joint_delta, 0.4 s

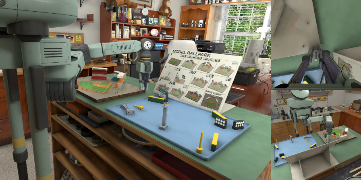R joints -55 102 82 86 78 99 -110, 772 104 42, 0 0 -100, 97 -23 0, 16. Torso joints 608. Base. Camera -66 -699 349, 67 69 -27, 73 -68 5

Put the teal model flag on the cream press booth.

R502519486475485520514493 B500500500
